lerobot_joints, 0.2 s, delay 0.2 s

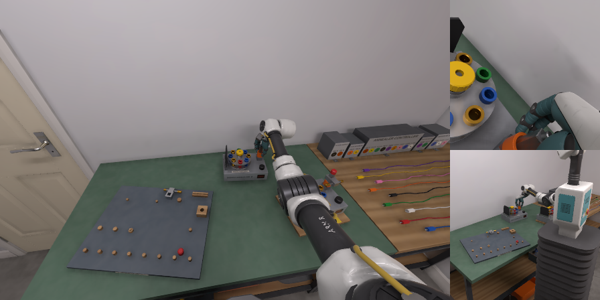R joints 53 25 45 27 -65 -20, 646 -467 961, 0 0 -100, 100 1 0, 22, tips 17 29 124, 24 67 125, 6 64 125, -10 43 56, -22 42 51. Torso joints 409. Base. Head -22 38. Camera 77 -37 1524, 72 -29 -62, -38 -93 0
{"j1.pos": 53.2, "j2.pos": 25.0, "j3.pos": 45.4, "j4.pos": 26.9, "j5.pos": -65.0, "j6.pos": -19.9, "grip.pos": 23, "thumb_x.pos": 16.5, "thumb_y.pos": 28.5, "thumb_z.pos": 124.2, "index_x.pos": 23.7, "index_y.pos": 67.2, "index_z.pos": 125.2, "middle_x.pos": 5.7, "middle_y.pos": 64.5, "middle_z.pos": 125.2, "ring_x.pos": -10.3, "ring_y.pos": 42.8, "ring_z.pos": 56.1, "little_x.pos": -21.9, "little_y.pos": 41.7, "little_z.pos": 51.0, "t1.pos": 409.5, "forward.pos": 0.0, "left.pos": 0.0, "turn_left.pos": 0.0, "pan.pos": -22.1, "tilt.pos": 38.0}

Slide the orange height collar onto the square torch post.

{"j1.pos": 53.5, "j2.pos": 25.2, "j3.pos": 46.0, "j4.pos": 26.9, "j5.pos": -65.9, "j6.pos": -19.6, "grip.pos": 38, "thumb_x.pos": 16.3, "thumb_y.pos": 19.6, "thumb_z.pos": 124.4, "index_x.pos": 23.8, "index_y.pos": 75.1, "index_z.pos": 125.3, "middle_x.pos": 5.7, "middle_y.pos": 73.5, "middle_z.pos": 125.5, "ring_x.pos": -10.3, "ring_y.pos": 41.8, "ring_z.pos": 58.1, "little_x.pos": -21.9, "little_y.pos": 40.7, "little_z.pos": 52.0, "t1.pos": 409.5, "forward.pos": 0.0, "left.pos": 0.0, "turn_left.pos": 0.0, "pan.pos": -22.1, "tilt.pos": 38.0}
